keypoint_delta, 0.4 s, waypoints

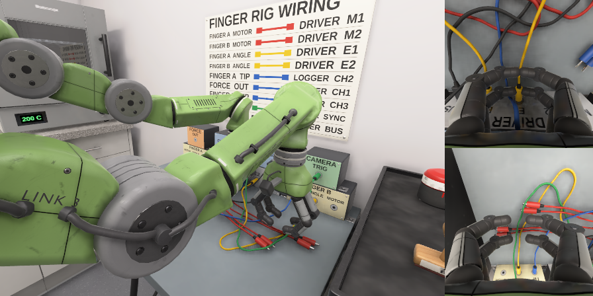R 131 310 402, 0 100 0, -76 0 65, 21, tips 19 -18 131, 18 18 131, -18 18 131, -18 -18 131. L 52 348 675, 2 100 1, -76 1 65, 0, tips 19 7 131, 18 -5 131, -18 -10 130, -18 11 130. Base. Camera 370, 0 32 95, 100 -1 0

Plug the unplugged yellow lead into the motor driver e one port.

R500500500497500503503500497t500500500i500501500m500500500r500500500 L508499508495500499495501499t500483486i500526479m500525481r500474481 B499500500
